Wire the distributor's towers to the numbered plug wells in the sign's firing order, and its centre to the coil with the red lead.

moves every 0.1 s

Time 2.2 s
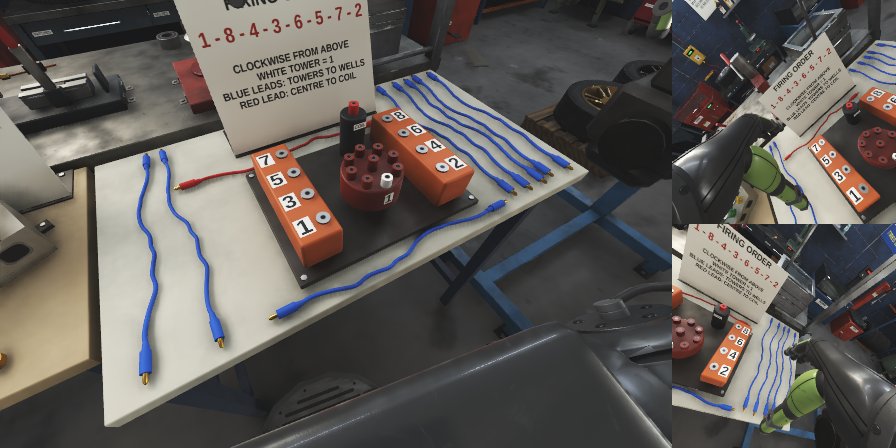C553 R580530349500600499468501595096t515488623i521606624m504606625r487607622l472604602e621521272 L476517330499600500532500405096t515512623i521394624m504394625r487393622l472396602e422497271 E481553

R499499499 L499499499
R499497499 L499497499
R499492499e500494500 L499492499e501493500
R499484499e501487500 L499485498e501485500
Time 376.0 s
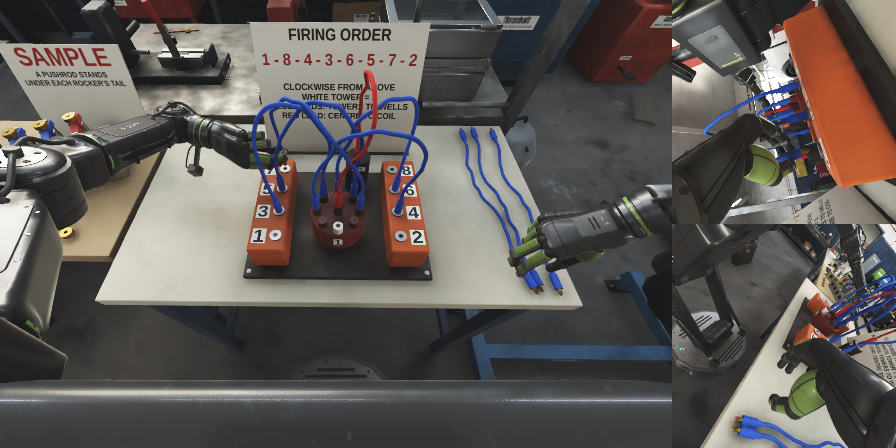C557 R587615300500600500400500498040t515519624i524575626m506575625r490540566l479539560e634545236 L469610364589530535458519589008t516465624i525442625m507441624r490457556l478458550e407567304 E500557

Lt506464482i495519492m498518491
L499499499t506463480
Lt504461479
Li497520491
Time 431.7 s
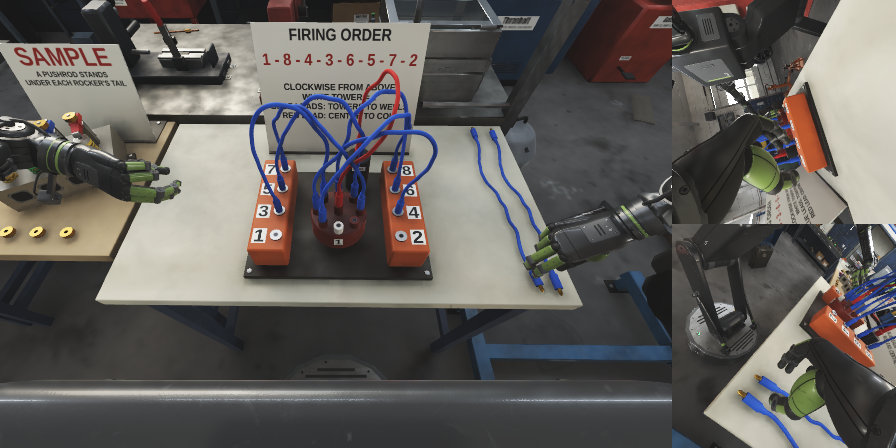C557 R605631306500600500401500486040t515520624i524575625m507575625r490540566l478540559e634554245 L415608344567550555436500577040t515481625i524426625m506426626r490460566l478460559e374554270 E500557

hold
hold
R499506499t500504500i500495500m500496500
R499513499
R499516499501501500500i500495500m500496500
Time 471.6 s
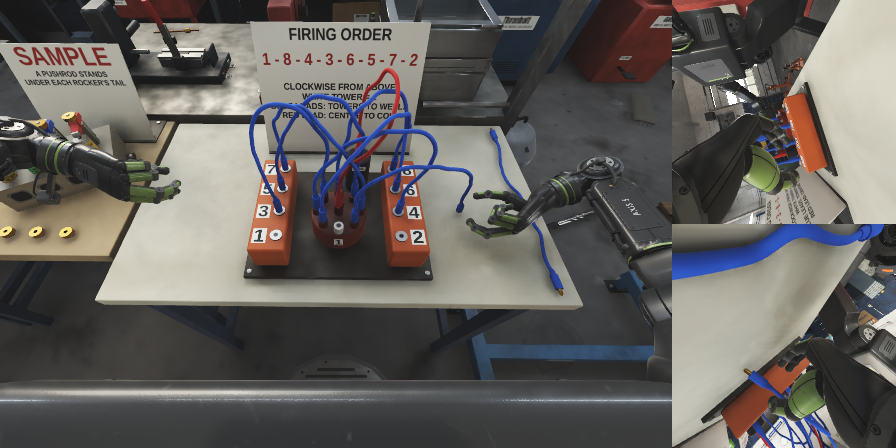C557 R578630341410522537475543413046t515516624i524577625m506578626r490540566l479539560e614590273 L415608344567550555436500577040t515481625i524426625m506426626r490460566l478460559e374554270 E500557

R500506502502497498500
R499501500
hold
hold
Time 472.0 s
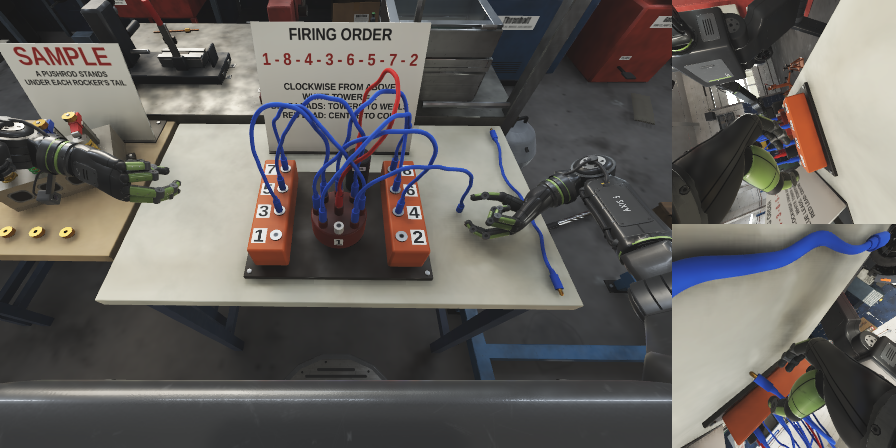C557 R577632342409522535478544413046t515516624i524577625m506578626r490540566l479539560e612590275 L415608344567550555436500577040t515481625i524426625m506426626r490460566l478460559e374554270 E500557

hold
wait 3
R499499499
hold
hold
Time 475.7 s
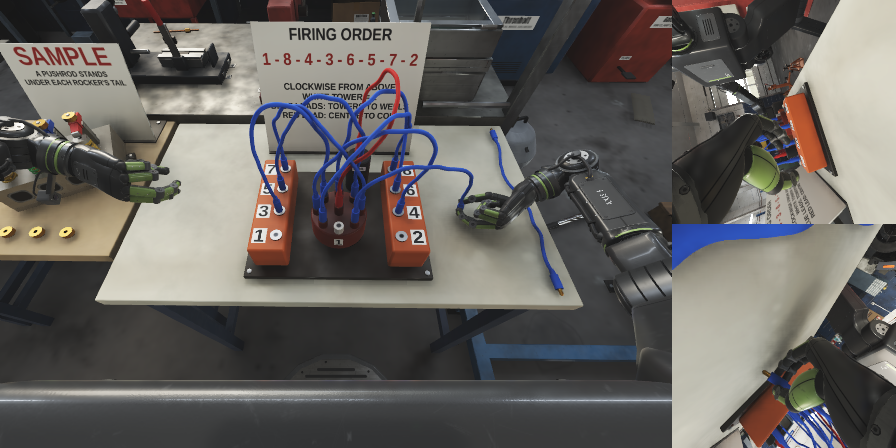C557 R574635346413531538476540412010t515533624i524559625m506558625r491540558l479540552e610590279 L415608344567550555436500577040t515481625i524426625m506426626r490460566l478460559e374554270 E500557

R493478493498502503500t506541478i496479490m499479488r499502500
R486471487497504505500t506543475i496477489m499478487r499502499l500501500
R477468481495505507500i497476489m499478487l500501499
R471469477494506509500t506543474i497476488
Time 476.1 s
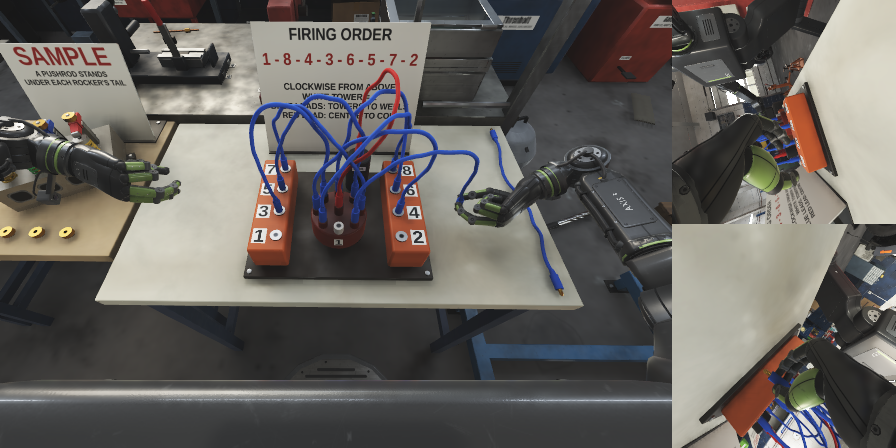C557 R567624342413528541469534411008t516535624i522559625m505556625r490542557l478541552e615590270 L415608344567550555436500577040t515481625i524426625m506426626r490460566l478460559e374554270 E500557

R467471476494507509500r500501499
R465472475493507508500i496476488
R465472475493507508500
R466472475493506507500
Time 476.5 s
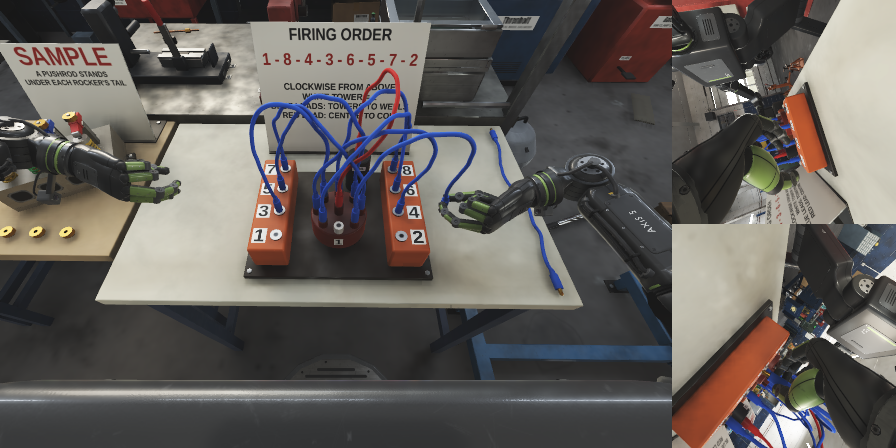C557 R552612332415522548455520413008t516534624i524558625m507557625r490543556l478542551e621589259 L415608344567550555436500577040t515481625i524426625m506426626r490460566l478460559e374554270 E500557

R467471474493506507500
R471472475493506507500
R474475476494506506500
R477483482495504505500
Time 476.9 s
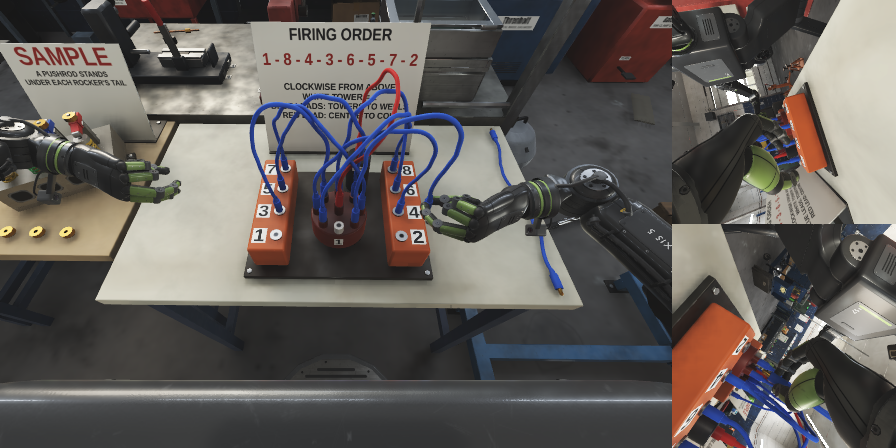C557 R539600321418520554446506416008t516535624i524558625m507557625r490543556l478542551e625585251 L415608344567550555436500577040t515481625i524426625m506426626r490460566l478460559e374554270 E500557

R479491487496503504500
R487497493498502503500
R495499497
hold
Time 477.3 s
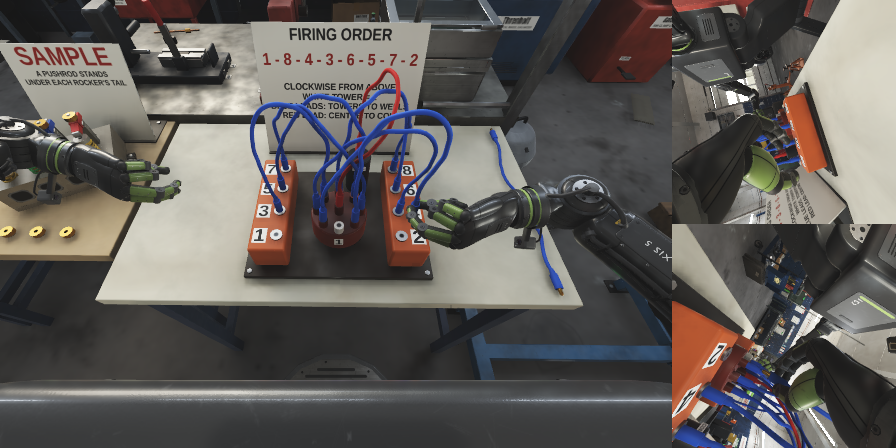C557 R533598318420519556443500418008t516535624i524558625m507557625r490543556l478542551e625586249 L415608344567550555436500577040t515481625i524426625m506426626r490460566l478460559e374554270 E500557

hold
hold
hold
R501514500501500502500t505543475m497477486
R501528500501500503500
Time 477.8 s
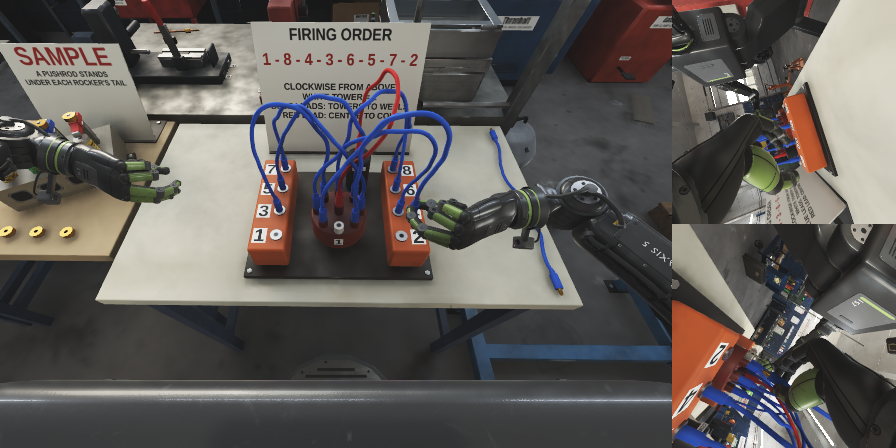C557 R533600318419518556443500418008t516535624i524558625m507557625r490543556l478542551e625587249 L415608344567550555436500577040t515481625i524426625m506426626r490460566l478460559e374554270 E500557

R500530499501500503500
R500526500
R501519499
R501511499500500500500
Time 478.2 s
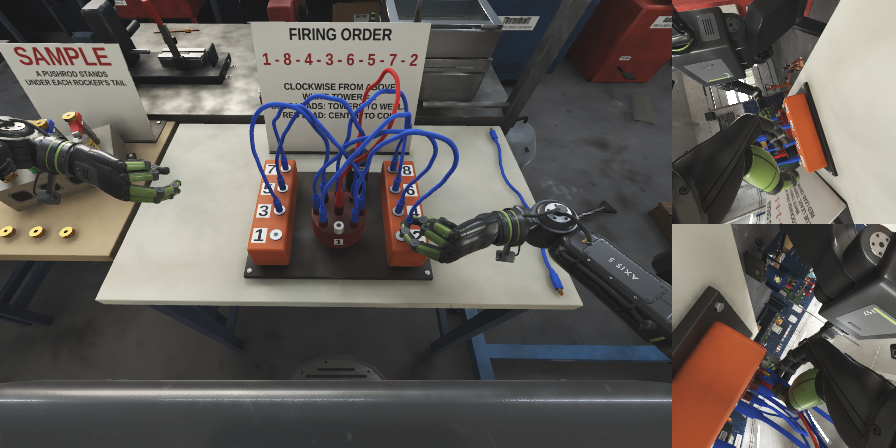C557 R533611318419515556443499418008t516534624i524558625m507557625r490543556l478542551e621593248 L415608344567550555436500577040t515481625i524426625m506426626r490460566l478460559e374554270 E500557

R500507499
R500506499
R501506500
R502508500
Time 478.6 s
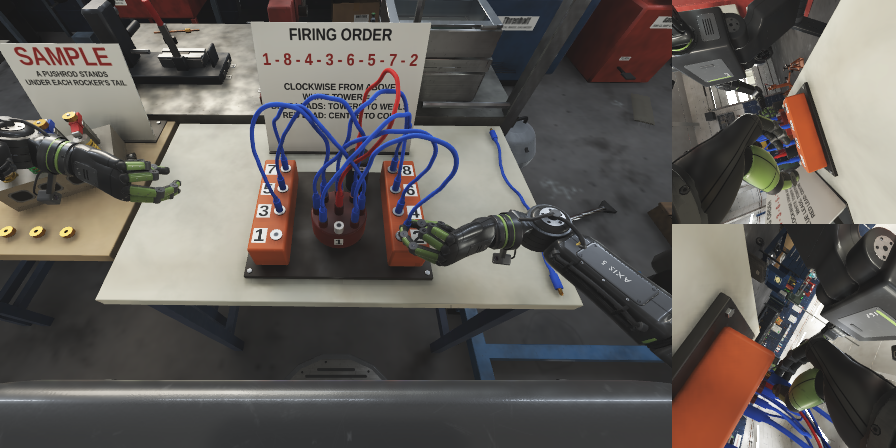C557 R533614319419514556443499418008t516535624i523558625m507557625r490543556l478542551e620595248 L415608344567550555436500577040t515481625i524426625m506426626r490460566l478460559e374554270 E500557

R502508500
hold
hold
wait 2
R503507501
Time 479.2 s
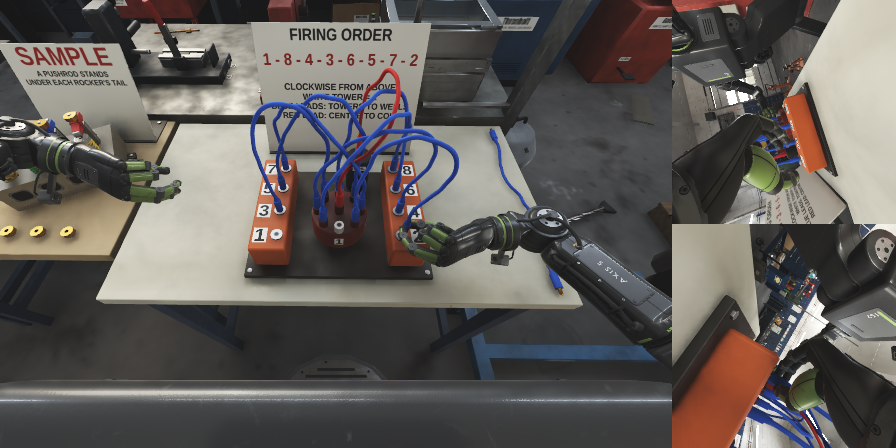C557 R533615319418514556443499418008t515535623i523558625m507557625r490543556l478542551e620595248 L415608345567550555436500577040t515481625i524426625m506426626r490460566l478460559e374554271 E500557

R504510502
R504512503
R505514504
R506516504
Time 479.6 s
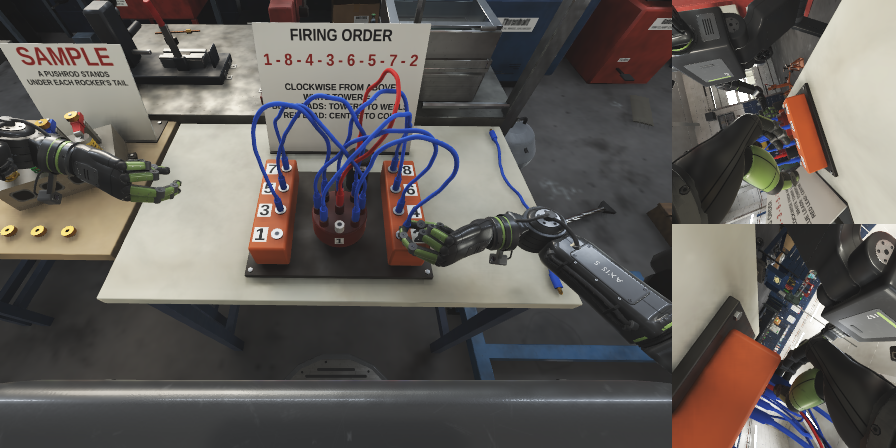C557 R534616320418512556444499417008t514535623i523558625m506557625r490543556l478542551e620596249 L415608345567550555436500577040t515481625i524426625m506426626r490460566l478460559e374554272 E500557

R507518505
R507518506
R507517507
R507517507498502496500
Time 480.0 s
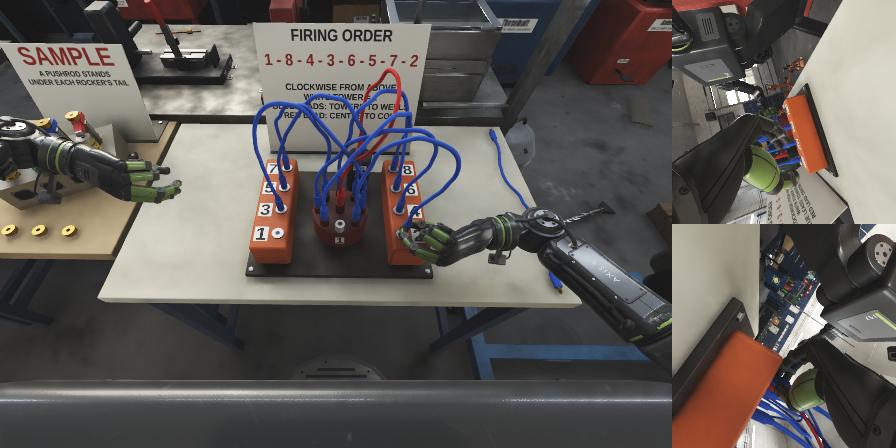C557 R534616320417511555444499417008t513535623i523559625m506557625r490543556l478542551e619597250 L415608345567550556436500577040t515481625i524426625m506426626r490460566l478460559e375554272 E500557

R506517506497502495500
R505517504498502496500
R504516503
R504512503499501497500
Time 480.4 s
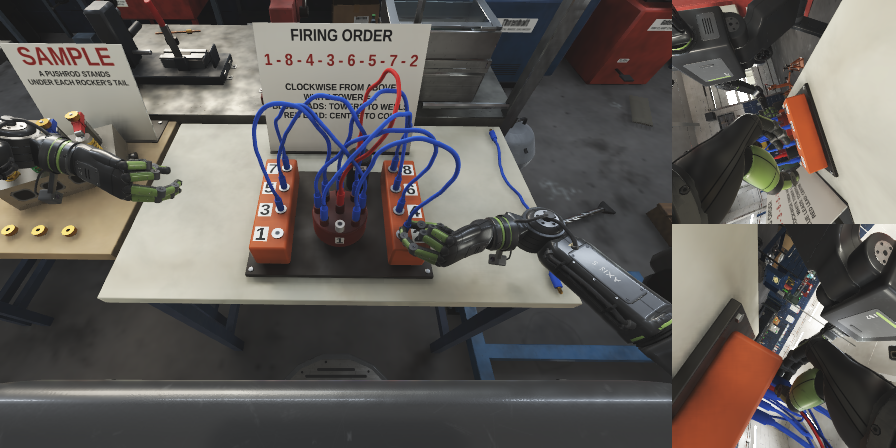C557 R534616320418512555444498417008t512535623i523559625m506558625r490543556l478542551e620597250 L415608345567550555436500577040t515481625i524426625m506426626r490460566l478460559e375554272 E500557

R503507502
R502502500
R501498499
R500499499500501499500
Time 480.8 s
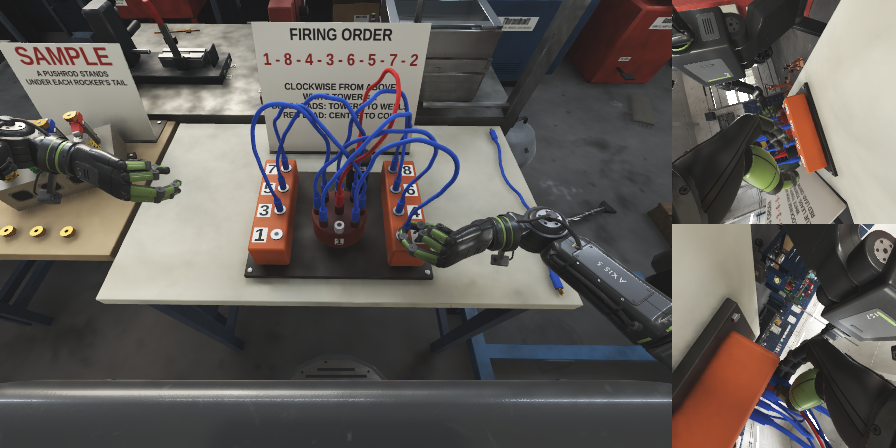C557 R533615319418514556444499417008t514535623i523558625m507558625r490543556l478542551e620595248 L415608345567550555436500577040t515481625i524426625m506426626r490460566l478460559e374554270 E500557

R501499499
hold
hold
hold
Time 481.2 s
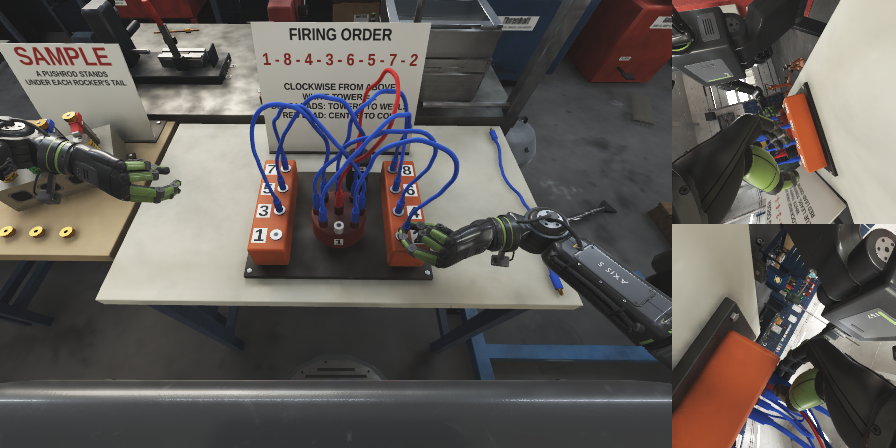C557 R533615318419514556443499418008t515535623i524558625m507557625r490543556l478542551e620595247 L415608344567550555436500577040t515481625i524426625m506426626r490460566l478460559e374554270 E500557

R502504501t506543474i496477489m498477486
R503508502
R504511503
R505513504
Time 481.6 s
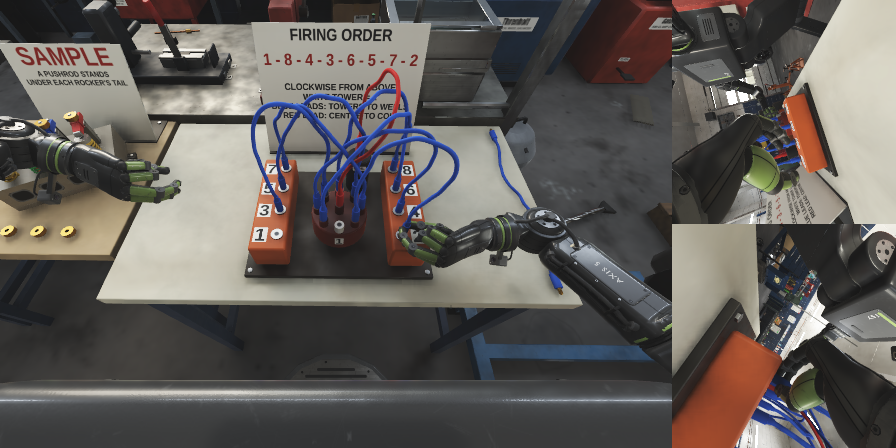C557 R534616320418513556444499417008t512536623i521559625m505558625r490543556l478542551e620596249 L415608345567550555436500577040t515481625i524426625m506426626r490460566l478460559e374554271 E500557

R506516505
R507518506
R506518507497501495500
R506517508496502493500
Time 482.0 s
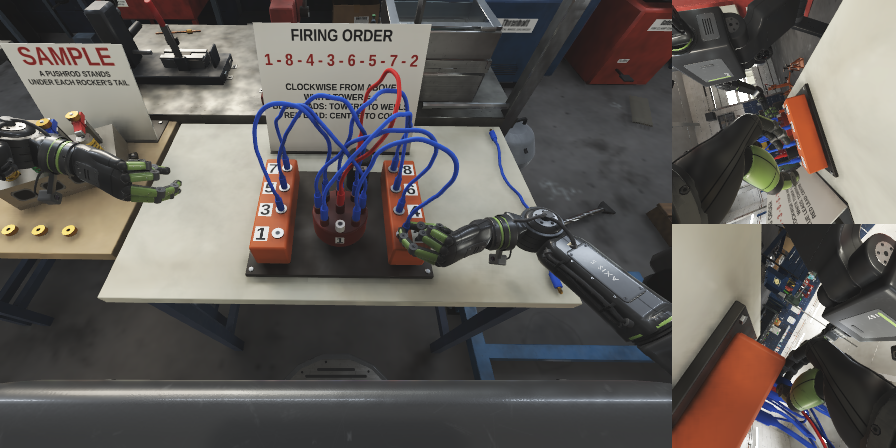C557 R534618321418515555444498417007t511538622i521561626m504561626r490543556l478542551e620597250 L415608345567550555436500577040t515481625i524426625m506426626r490460566l478460559e375554272 E500557

R507514508
R508514508500502498500
R509515507502502501500
R509515505504502503500
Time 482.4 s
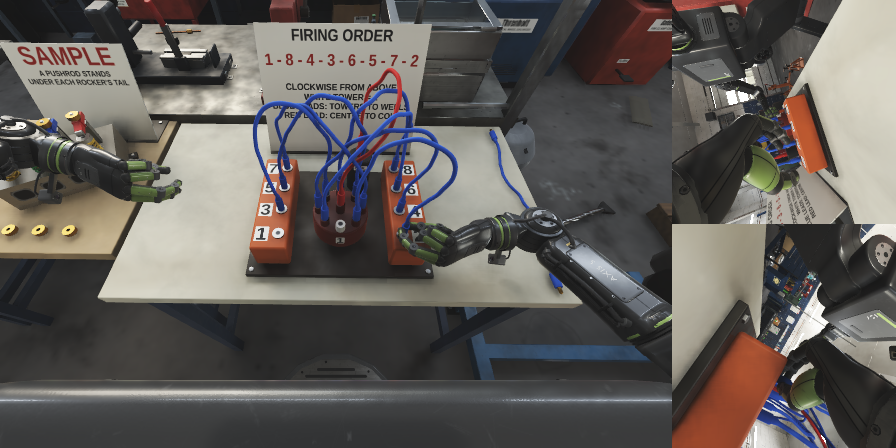C557 R535618321417511555444498417007t511540622i521562626m504562627r490543556l478542551e619597251 L416608345567550555436500577040t515481625i524426625m506426626r490460566l478460559e375554272 E500557

R509515504503502503500
R508514502502502501500
R506514501499502497500
R504513501497502494500
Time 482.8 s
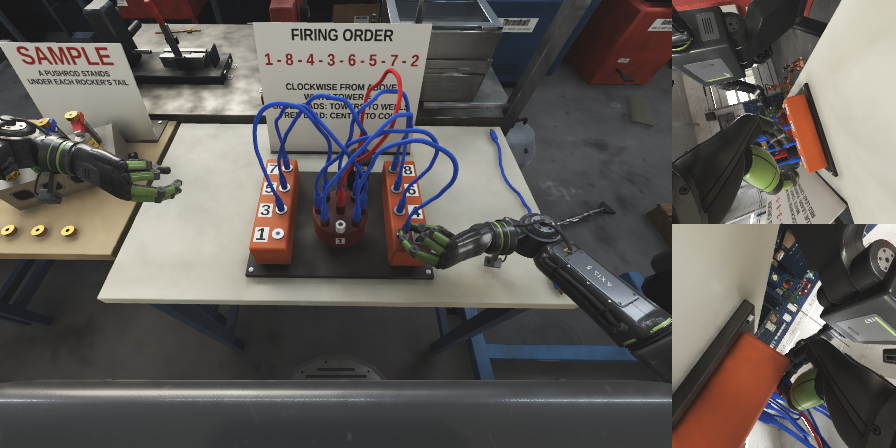C557 R535618320417508556444498417007t510539622i521562626m504562627r490543556l478542551e618599248 L416608345567550555436500577040t515481625i524426625m506426626r490460566l478460559e375554271 E500557

R503512502495501491500
R503512503494501490500
R503512504495501490500
R504512506496501492500
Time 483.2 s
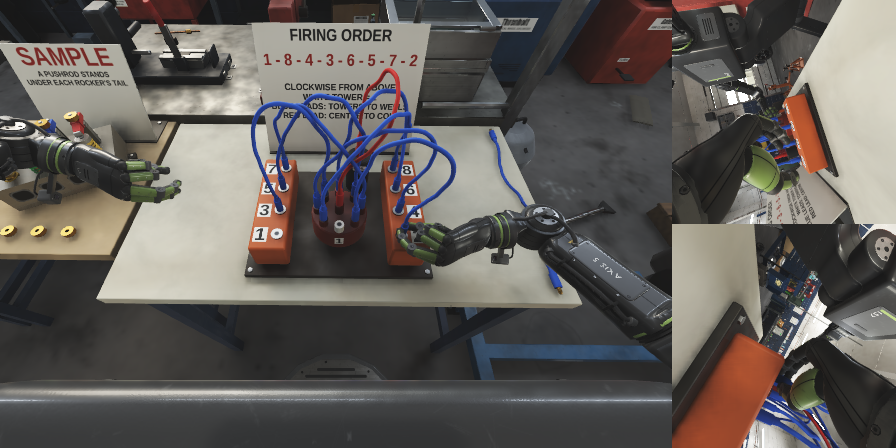C557 R534618320418519555444499417007t511540622i521562626m504562627r490543556l478542551e620596251 L415608345567550555436500577040t515481625i524426625m506426626r490460566l478460559e374554272 E500557

R506514505500502498500
R507514504503502503500
R505509502503501503500
R503503500
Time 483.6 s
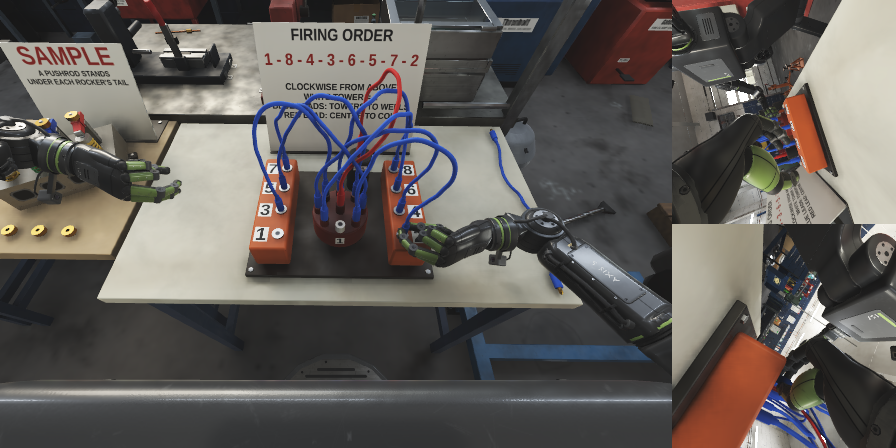C557 R534617320418513555444499417007t512539622i521562626m504562627r490543556l478542551e620597249 L415608345567550555436500577040t515481625i524426625m506426626r490460566l478460559e375554271 E500557

R501498498
R499494497
R499494497
hold
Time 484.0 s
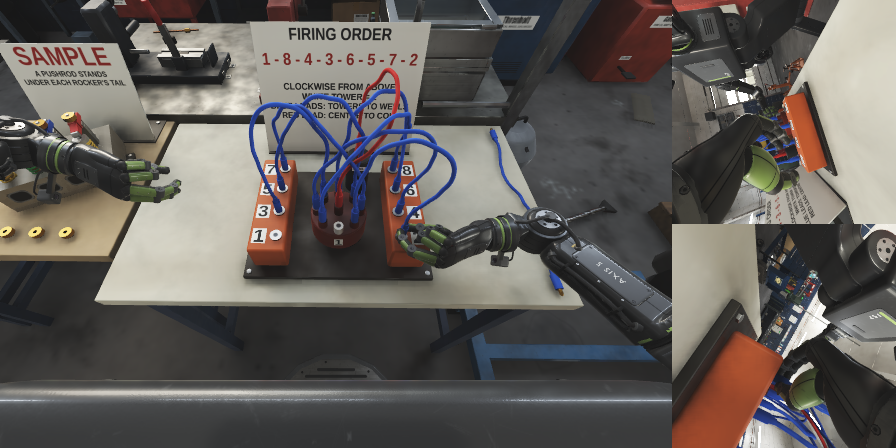C557 R533616318419515556443499418007t515539622i522561626m505561626r490543556l478542551e620595247 L415608344567550555436500577040t515481625i524426625m506426626r490460566l478460559e374554270 E500557

hold
R500497497t502522490i499486495m500486493
R500498498t499500500i500501500m500500501
R500498498t500498500i500503500m500502500
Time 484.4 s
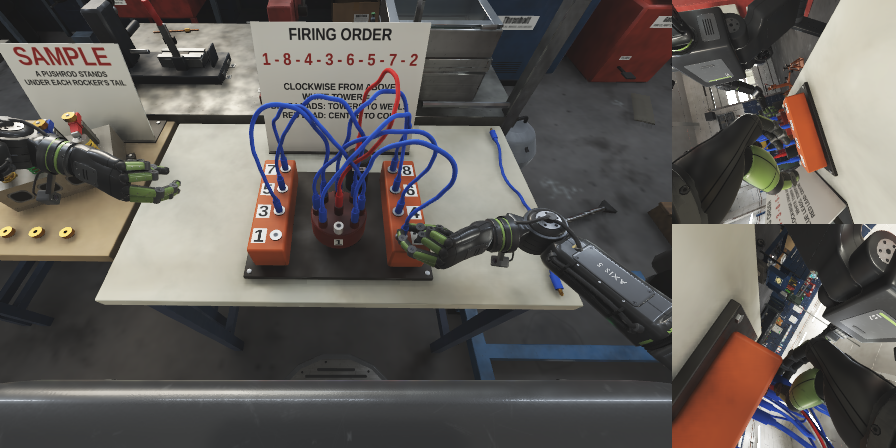C557 R533616318419515556443499418010t515536623i523562626m506561627r490543556l478542551e620595247 L415608344567550555436500577040t515481625i524426625m506426626r490460566l478460559e374554270 E500557

R501498498t500497500i499505500m499505500
R502498497t500490500i499510500m500510499r500499502l500499501
R504497496499500500500t499482501i500511500m500514499r500498504l501497503
R510495492496501499500t500484501i501508500m501510499r500499503l500498505
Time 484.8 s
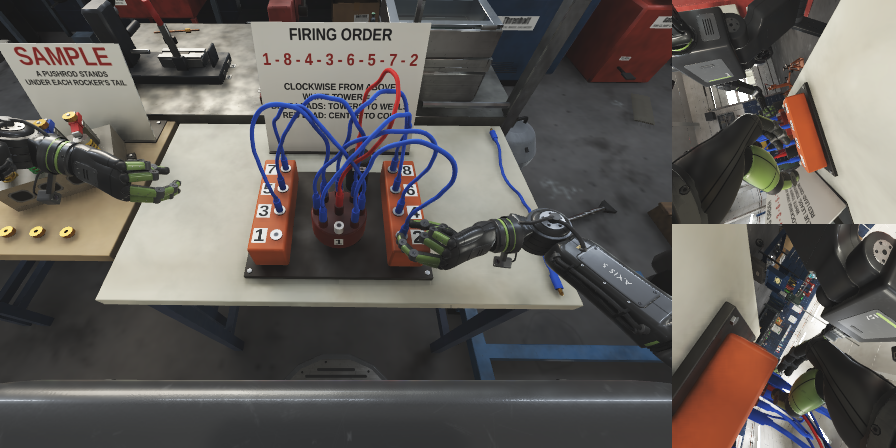C557 R535615317419515556443498418034t515523624i522572626m505573626r490541559l478540553e621594247 L415608344567550555436500577040t515481625i524426625m506426626r490460566l478460559e374554270 E500557

R516493488493502497500t500491501m501504499r500499506
R522495484490503495500t500499500i501501499l500500502
R526497482487504495500t500501500r500499505l501500502e517468484
R528499482486505494500r500500502
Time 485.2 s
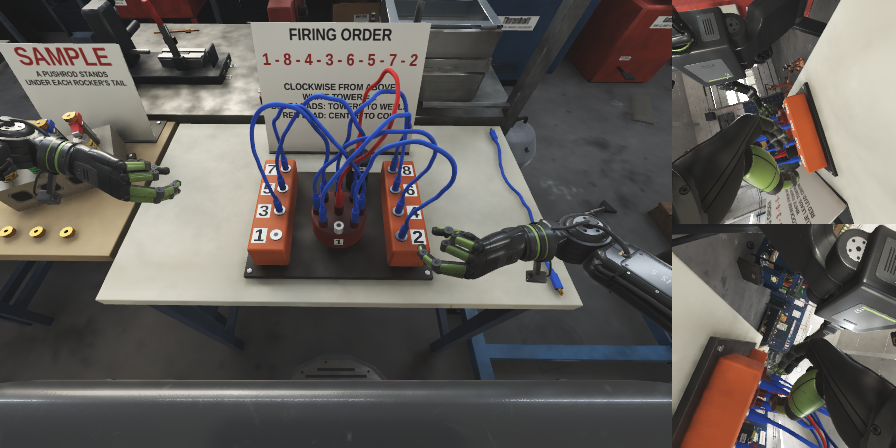C557 R545614311423531556438489422040t515519624i523574625m506575625r490540564l479539556e628583241 L415608344567550555436500577040t515481625i524426625m506426626r490460566l478460559e374554270 E500557

R528501484486505493500i501500500r500500502
R527503488486505493500l500500502
R527504491486506493500
R527504494486506493500l500500502
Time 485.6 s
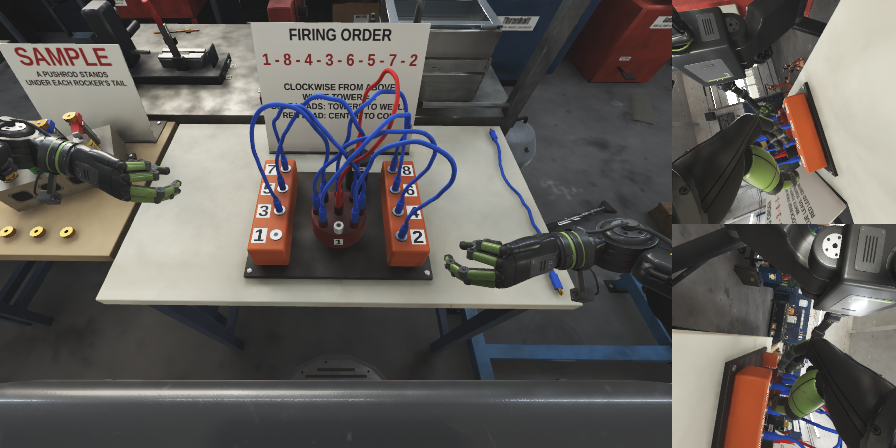C557 R557617306433551554430480431040t515519624i524574625m506575625r490541566l478539558e634563239 L415608345567550555436500577040t515481625i524426625m506426626r490460566l478460559e374554270 E500557

R527505496486506493500
R528505498487507492500
R529504500487508492500
R529504502487508492500
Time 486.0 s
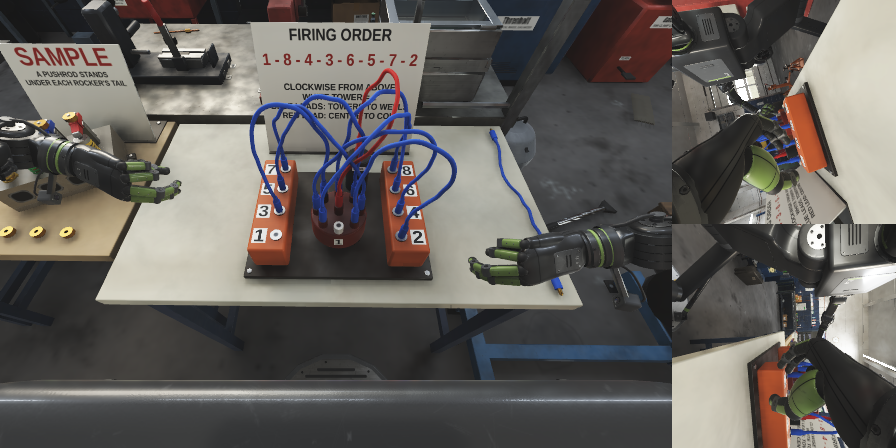C557 R570620306445569548421476444040t515519624i524574625m506575625r490541566l479539559e634544245 L415608344567550555436500577040t515481625i524426625m506426626r490460566l478460559e374554270 E500557

R529504503488508492500
R529504503488509491500
R529503504488509491500
R529502504488509492500
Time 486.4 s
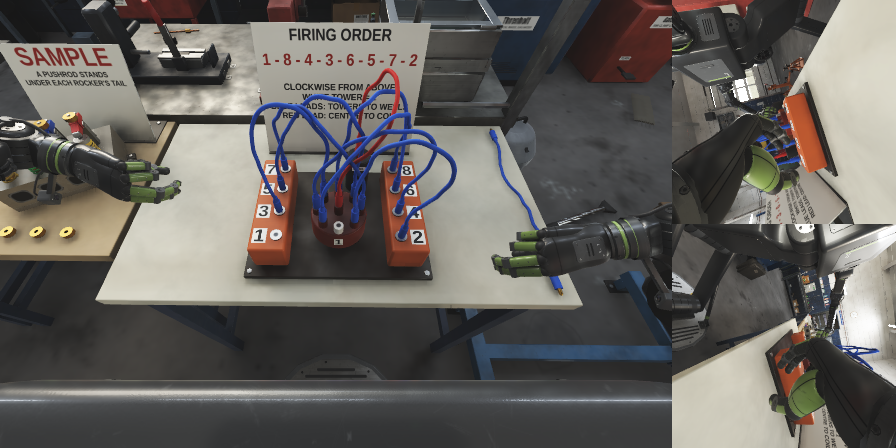C557 R584623307461583540411478460040t515519624i524574625m506575625r490541566l479539559e632535249 L415608344567550555436500577040t515481625i524426625m506426626r490460566l478460559e374554270 E500557

R529502504488509492500
R530502503488509492500
R529502503489509492500e493485514
R529502501488509492500
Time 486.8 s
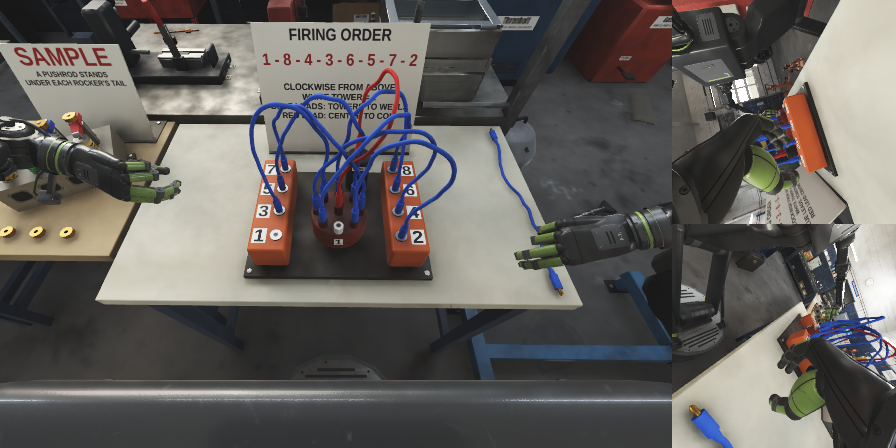C557 R597624308477593528404483476040t515519624i524574625m506575625r490541566l479539559e630529254 L415608344567550555436500577040t515481625i524426625m506426626r490460566l478460559e374554270 E500557

R529502499488509491500
R528502498488509491500
R526503496488509492500
R522505494489508493500
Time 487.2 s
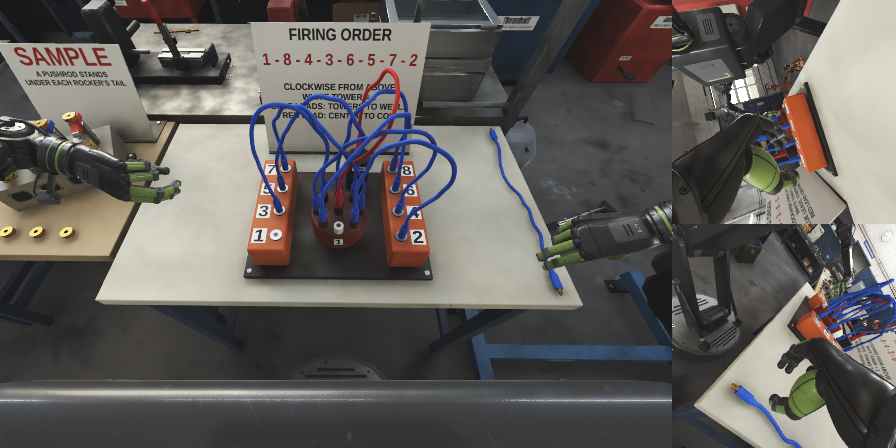C557 R609626307490599514401491490040t515519624i524574625m506575625r490541566l479539559e627524260 L415608344567550555436500577040t515481625i524426625m506426626r490460566l478460559e374554270 E500557

R518507494490506493500
R512509495492505494500
R507510496494504495500
R503507497496502497500
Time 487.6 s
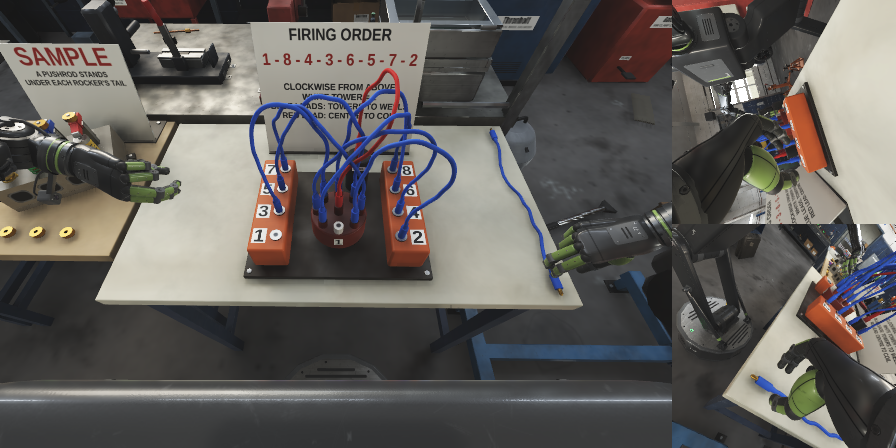C557 R615630305500600500400500499040t515519624i524574625m506575625r490541566l479539559e625524265 L415608344567550555436500577040t515481625i524426625m506426626r490460566l478460559e374554270 E500557

hold
hold
hold
hold
R500506498501501500500t500505500i500496500m500495500
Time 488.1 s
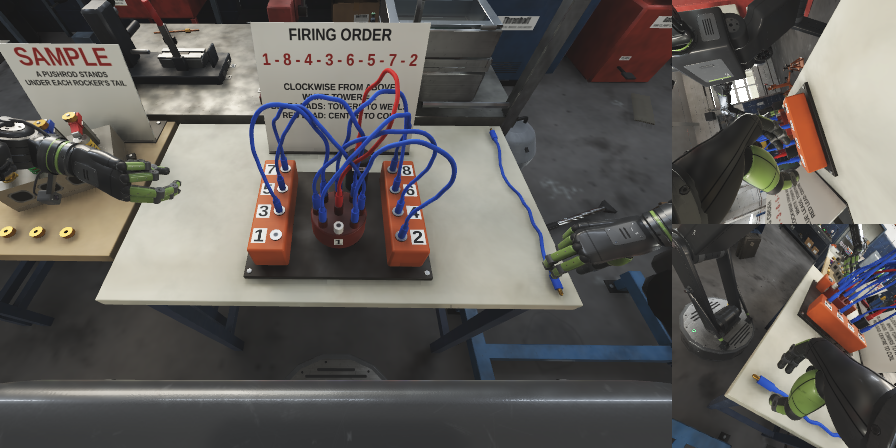C557 R615631305500600500400500499040t515519624i524574625m506575625r490541566l479539559e624524266 L415608344567550555436500577040t515481625i524426625m506426626r490460566l478460559e374554270 E500557

R500513497501502501500
R501515496i500496500m500495500
R501513496500501500500t500504500i500496500m500495500
R500511497i500496500m500495500
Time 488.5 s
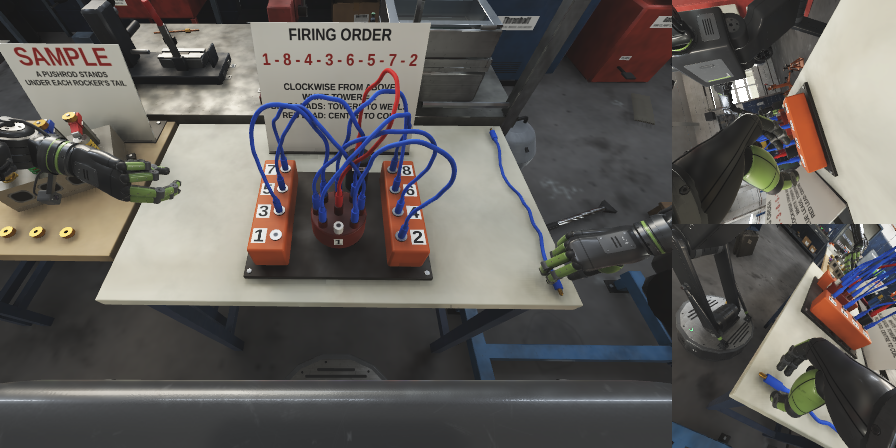C557 R615637304500600500400500501030t515524624i524569625m506569625r490541566l479539559e626529266 L415608344567550555436500577040t515481625i524426625m506426626r490460566l478460559e373554270 E500557

R500508498t500503500i500496500m500495500
Rt500503500i500496500m500495500
Rt500504500i500496500m500495500
R499499499i500496500m500495500
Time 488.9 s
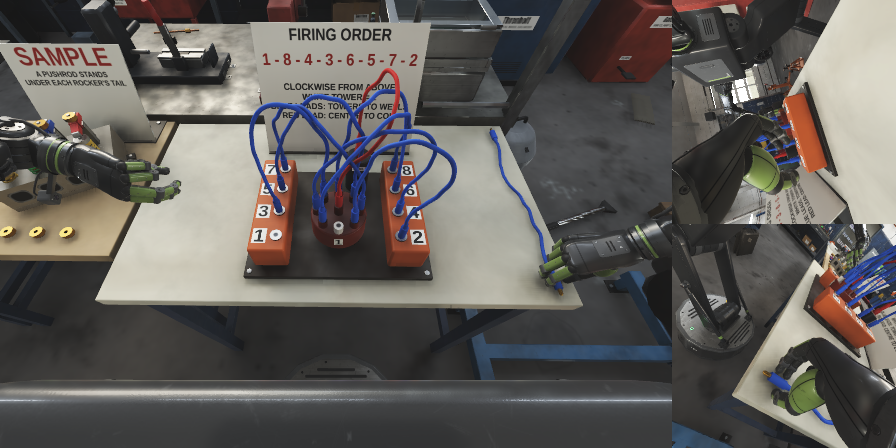C557 R615639303500600500400500501020t515528624i524564625m506562625r490541566l479539559e626530266 L415608344567550555436500577040t515481625i524426625m506426626r490460566l478460559e374554270 E500557

Rt500504500i500496500m500495500
Rt500504500i500496500m500495500
Rt500504500i500495500m500499500
Rt500504500i500495500
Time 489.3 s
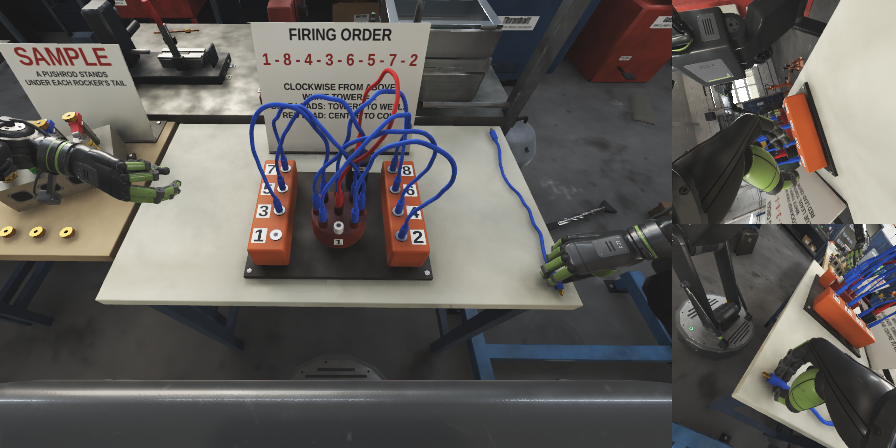C557 R615639303500600500400500501012t515532624i524560625m506558626r490541566l479539559e626530266 L415608344567550555436500577040t515481625i524426625m506426626r490460566l478460559e374554270 E500557

Rt500499500i500495500
Rt500502499i499499499m500497499
Rt501507498i499498499m500495498r500500499l500500499
Rt501513496i499496498m500494497r500500497l501500497
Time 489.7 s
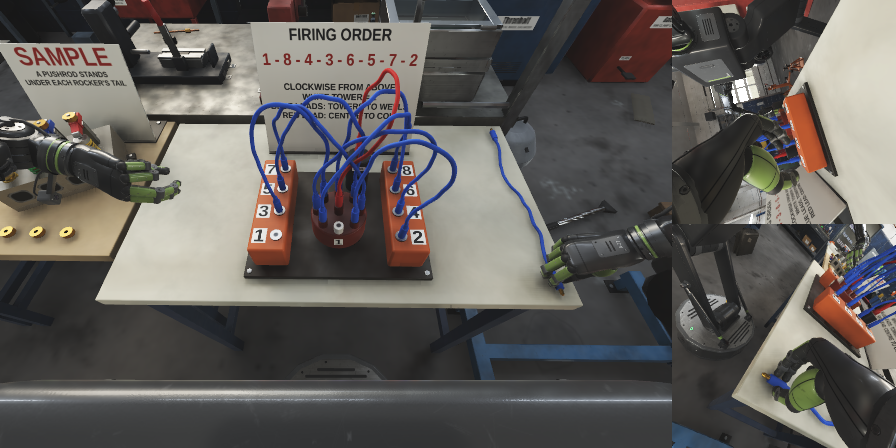C557 R615639303500600500400500501010t515532624i524558625m506558625r490540566l479539559e626530266 L415608344567550555436500577040t515481625i524426625m506426626r490460566l478460559e374554270 E500557

Rt501513496i499495498
Rm499494498r500500497
Rt501511497r500500497l501500498
Rl500500498
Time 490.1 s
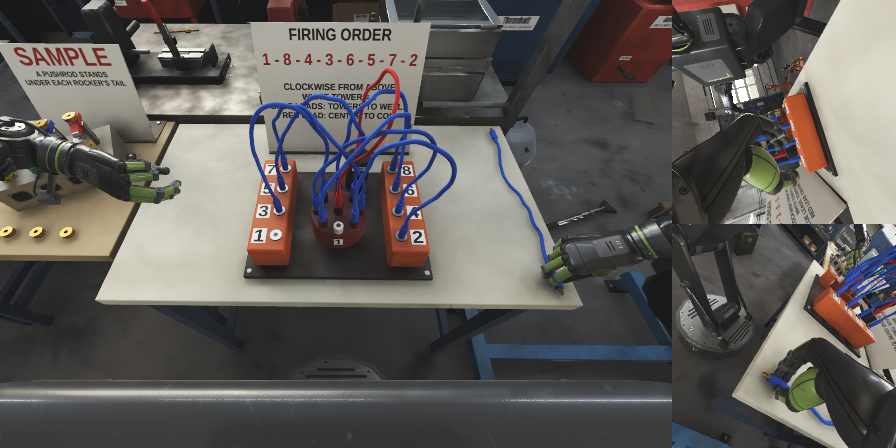C557 R615639303500600500400500501009t515534624i524558625m506557625r490540562l479539556e626530266 L415608344567550555436500577040t515481625i524426625m506426626r490460566l478460559e374554270 E500557

Rr500500497l500500498
Rr500500497l500500498
hold
R500498495r500501497l500501498
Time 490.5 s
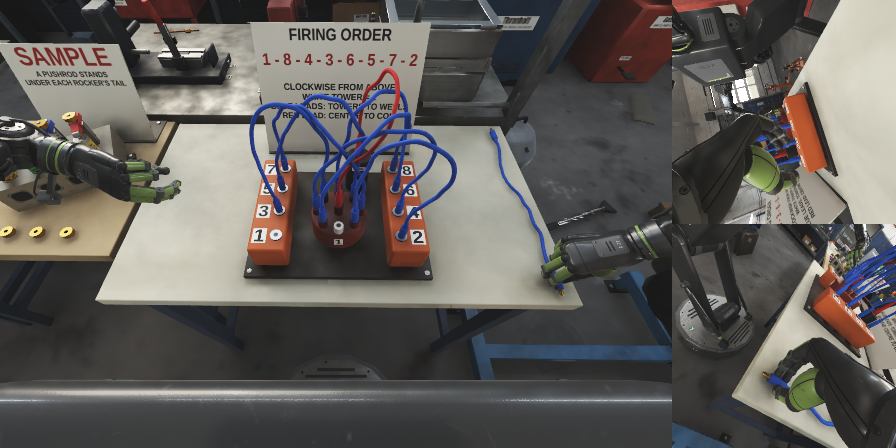C557 R615639303500600500400500501009t515534624i524558625m506557625r490540559l479539553e626530266 L415608344567550555436500577040t515481625i524426625m506426626r490460566l478460559e374554270 E500557

R500498489
R500497481
R501497474
R501498470500499500500r499501499l500501499
